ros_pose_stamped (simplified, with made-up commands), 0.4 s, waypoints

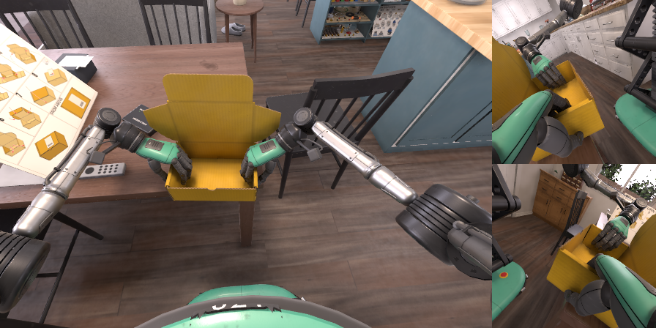R 436 -60 767, -23 17 -96, -11 97 20, 2, tips 19 40 123, 18 58 125, 5 56 124, -12 54 120, -28 54 109. L 447 164 783, -25 -18 -95, 7 98 -20, 18, tips 15 -32 123, 21 -65 125, 4 -66 125, -12 -68 121, -28 -66 109. Base. Head -4 50. Camera 110 -6 1324, 57 -5 -82, -7 -100 1
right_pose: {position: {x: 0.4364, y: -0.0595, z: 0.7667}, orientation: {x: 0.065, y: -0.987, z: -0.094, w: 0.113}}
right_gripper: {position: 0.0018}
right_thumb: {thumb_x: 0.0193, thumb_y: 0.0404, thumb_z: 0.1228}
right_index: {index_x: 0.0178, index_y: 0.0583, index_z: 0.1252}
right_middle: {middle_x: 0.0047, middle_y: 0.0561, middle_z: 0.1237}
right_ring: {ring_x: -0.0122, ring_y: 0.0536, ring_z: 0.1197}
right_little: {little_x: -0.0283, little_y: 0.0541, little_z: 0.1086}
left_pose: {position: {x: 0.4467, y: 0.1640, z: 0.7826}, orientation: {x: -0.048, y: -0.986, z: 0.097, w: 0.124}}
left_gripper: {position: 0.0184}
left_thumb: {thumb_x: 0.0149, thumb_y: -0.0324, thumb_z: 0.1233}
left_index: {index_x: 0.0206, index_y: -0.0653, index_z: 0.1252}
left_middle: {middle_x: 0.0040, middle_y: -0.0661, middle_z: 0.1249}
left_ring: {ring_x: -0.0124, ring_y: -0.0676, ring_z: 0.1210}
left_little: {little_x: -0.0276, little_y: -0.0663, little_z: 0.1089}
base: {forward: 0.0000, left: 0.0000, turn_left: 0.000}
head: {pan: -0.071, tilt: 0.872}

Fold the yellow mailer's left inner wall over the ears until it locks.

right_pose: {position: {x: 0.4331, y: -0.0595, z: 0.7515}, orientation: {x: 0.058, y: -0.986, z: -0.093, w: 0.128}}
right_gripper: {position: 0.0006}
right_thumb: {thumb_x: 0.0197, thumb_y: 0.0704, thumb_z: 0.1066}
right_index: {index_x: 0.0195, index_y: 0.0390, index_z: 0.1173}
right_middle: {middle_x: 0.0043, middle_y: 0.0498, middle_z: 0.1218}
right_ring: {ring_x: -0.0120, ring_y: 0.0535, ring_z: 0.1199}
right_little: {little_x: -0.0279, little_y: 0.0540, little_z: 0.1094}
left_pose: {position: {x: 0.4490, y: 0.1678, z: 0.7866}, orientation: {x: -0.046, y: -0.986, z: 0.097, w: 0.125}}
left_gripper: {position: 0.0000}
left_thumb: {thumb_x: 0.0191, thumb_y: -0.0627, thumb_z: 0.1106}
left_index: {index_x: 0.0200, index_y: -0.0447, index_z: 0.1181}
left_middle: {middle_x: 0.0041, middle_y: -0.0544, middle_z: 0.1210}
left_ring: {ring_x: -0.0124, ring_y: -0.0634, ring_z: 0.1205}
left_little: {little_x: -0.0275, little_y: -0.0647, little_z: 0.1087}
base: {forward: -0.0003, left: 0.0001, turn_left: 0.000}
head: {pan: -0.072, tilt: 0.871}
